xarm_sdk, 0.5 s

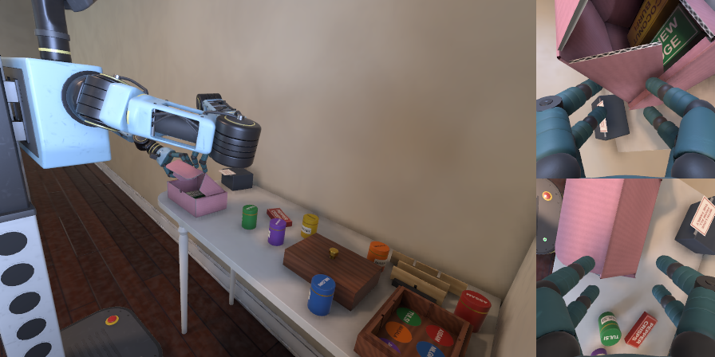R 418 -131 957, 25 31 -92, 93 18 32, 62, tips 19 -39 131, 19 39 131, -19 39 131, -19 -39 131. L 457 68 864, 40 -80 -45, -37 31 -88, 43, tips 19 28 131, 19 -31 131, -19 -29 131, -19 29 131. Base. Camera -155 -844 1217, 75 58 -32, 63 -77 10
right.set_servo_cartesian([417.6, -130.7, 956.5, 160.9, -14.4, 105.7])
right.set_gripper_position(473)
right.move_thumb(18.6, -39.2, 131.0)
right.move_index(18.6, 39.2, 130.6)
right.move_middle(-18.6, 38.9, 130.9)
right.move_ring(-18.6, -38.8, 131.0)
left.set_servo_cartesian([456.5, 68.3, 863.6, -117.3, -9.9, -148.3])
left.set_gripper_position(323)
left.move_thumb(18.6, 28.1, 130.8)
left.move_index(18.6, -30.6, 130.8)
left.move_middle(-18.6, -29.3, 130.9)
left.move_ring(-18.6, 29.0, 131.3)
base.move(0.0, 0.0, 0.0)

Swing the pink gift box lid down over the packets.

right.set_servo_cartesian([406.6, -38.9, 933.2, 191.5, -1.2, 85.5])
right.set_gripper_position(474)
right.move_thumb(18.6, -39.0, 131.0)
right.move_index(18.6, 39.4, 130.8)
right.move_middle(-18.6, 39.0, 130.9)
right.move_ring(-18.6, -39.0, 131.0)
left.set_servo_cartesian([456.5, 69.3, 862.2, -117.3, -9.8, -148.3])
left.set_gripper_position(205)
left.move_thumb(18.6, 29.7, 130.9)
left.move_index(18.6, -22.7, 129.2)
left.move_middle(-18.6, -29.0, 130.9)
left.move_ring(-18.6, 28.7, 131.3)
